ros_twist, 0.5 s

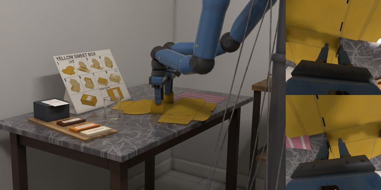R 570 -63 815, -4 7 -100, -48 87 8, 32. L 480 103 815, 4 -7 -100, -48 87 -8, 33. Base. Camera -893 1571 1271, 70 -69 -21, -70 -71 1

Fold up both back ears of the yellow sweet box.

right_twist: {linear: {x: -0.034, y: 0.062, z: -0.047}, angular: {x: 0.37, y: 0.21, z: 0.00}}
right_gripper: {position: 0.032}
left_twist: {linear: {x: 0.033, y: -0.063, z: -0.047}, angular: {x: -0.36, y: -0.21, z: 0.00}}
left_gripper: {position: 0.032}
cmd_vel: {linear: {x: 0.000, y: 0.000}, angular: {z: 0.000}}
